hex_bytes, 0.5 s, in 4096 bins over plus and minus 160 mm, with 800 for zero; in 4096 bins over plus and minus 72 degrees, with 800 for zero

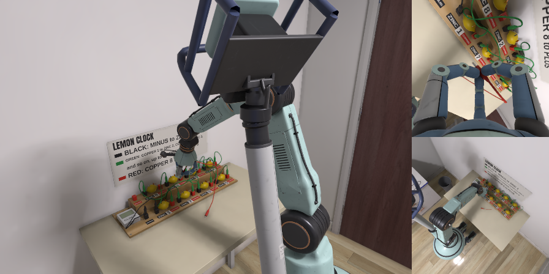R -121 503 938, -20 92 32, 39 -23 89, 7, tips 0 -10 129, 12 4 132, -11 4 132. Base. Camera 697, -1 34 94, 100 4 0

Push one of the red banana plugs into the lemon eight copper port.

D62938A935E1883538FFF8007EA8137F48137F680C80F801800800800
